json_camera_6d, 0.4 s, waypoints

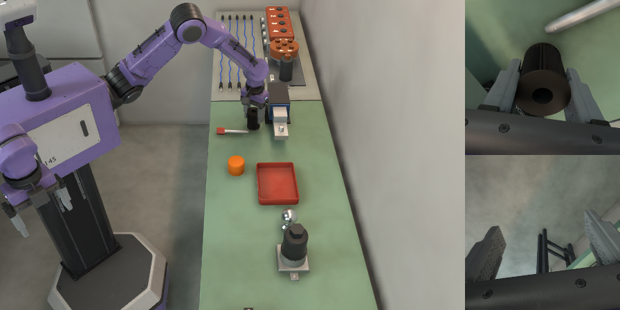R -419 137 930, 1 72 69, 71 -49 51, 94. L 82 -146 1587, 1 72 69, -82 -39 42, 50. Base. Camera 1044, -1 -72 -69
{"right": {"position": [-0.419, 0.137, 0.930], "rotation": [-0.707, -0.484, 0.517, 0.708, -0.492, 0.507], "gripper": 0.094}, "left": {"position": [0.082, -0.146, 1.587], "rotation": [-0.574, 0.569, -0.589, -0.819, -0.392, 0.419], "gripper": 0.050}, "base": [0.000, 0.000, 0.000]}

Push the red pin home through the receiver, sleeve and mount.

{"right": {"position": [-0.419, 0.137, 0.930], "rotation": [-0.707, -0.484, 0.517, 0.708, -0.492, 0.507], "gripper": 0.094}, "left": {"position": [0.082, -0.140, 1.593], "rotation": [-0.574, 0.570, -0.588, -0.819, -0.391, 0.419], "gripper": 0.078}, "base": [0.000, 0.000, 0.000]}
